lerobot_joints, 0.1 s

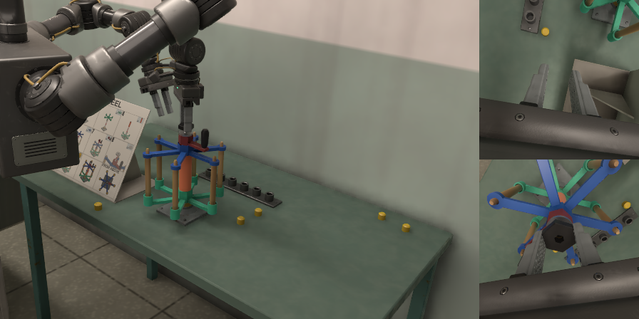R joints 129 18 -115 119 -62 27 -155, 444 -130 277, 0 0 -100, 27 96 0, 37. L joints 105 36 -98 115 -62 8 -80, 511 130 227, 13 -39 -91, -95 -30 0, 29. Torso joints 715. Base. Camera -204 -1303 766, 53 75 -40, 83 -56 6
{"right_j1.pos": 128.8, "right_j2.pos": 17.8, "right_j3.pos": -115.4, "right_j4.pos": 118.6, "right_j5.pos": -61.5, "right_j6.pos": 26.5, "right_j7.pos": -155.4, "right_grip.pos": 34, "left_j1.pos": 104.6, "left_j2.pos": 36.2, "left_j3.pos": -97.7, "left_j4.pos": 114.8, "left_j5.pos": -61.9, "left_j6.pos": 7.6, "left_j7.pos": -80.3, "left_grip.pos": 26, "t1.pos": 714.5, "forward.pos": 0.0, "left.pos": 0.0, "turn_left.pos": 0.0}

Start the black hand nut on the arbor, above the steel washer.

{"right_j1.pos": 128.1, "right_j2.pos": 17.8, "right_j3.pos": -115.7, "right_j4.pos": 118.7, "right_j5.pos": -61.3, "right_j6.pos": 25.7, "right_j7.pos": -155.3, "right_grip.pos": 0, "left_j1.pos": 104.6, "left_j2.pos": 36.1, "left_j3.pos": -97.7, "left_j4.pos": 114.7, "left_j5.pos": -61.9, "left_j6.pos": 7.6, "left_j7.pos": -80.3, "left_grip.pos": 26, "t1.pos": 714.6, "forward.pos": 0.1, "left.pos": 0.0, "turn_left.pos": 0.0}
